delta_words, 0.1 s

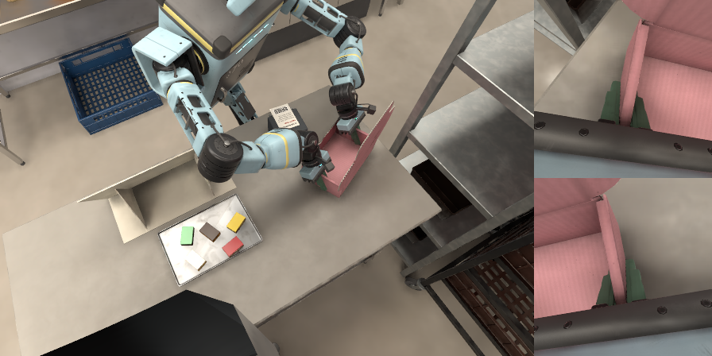R 180 985 500, 41 86 -30, -59 0 -81, 10. L 324 984 692, 42 85 -31, -59 1 -80, 9. Base. Camera 1010, -2 88 47, 100 2 0

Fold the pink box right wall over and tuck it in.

R right 25 away 13 ccw 8 tipright 1 close 1 L left 6 down 2 away 28 ccw 7 close 1 B500500500
